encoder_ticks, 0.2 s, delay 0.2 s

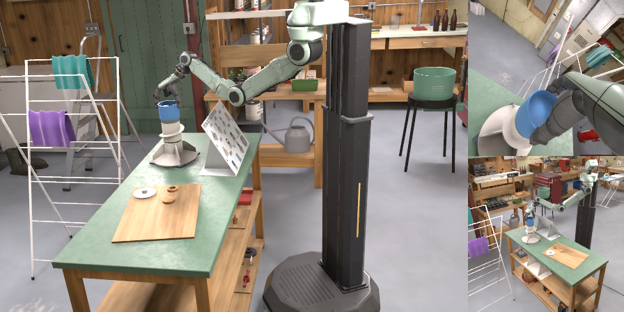R joints 55 51 70 14 -85 -20, 568 -584 309, 2 -1 -100, 85 -53 2, 96, tips 19 0 150, 30 115 150, 8 115 150, -13 52 67. Torso joints 704. Base. Camera 888 1737 982, -25 -89 -39, -95 30 -7
2676,2626,2845,2209,1078,1822,96,19,0,150,30,115,150,8,115,150,-13,52,67,704,0,0,2048

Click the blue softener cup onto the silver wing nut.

2676,2629,2852,2209,1063,1825,81,21,41,150,29,93,152,8,92,148,-13,52,67,704,0,0,2048
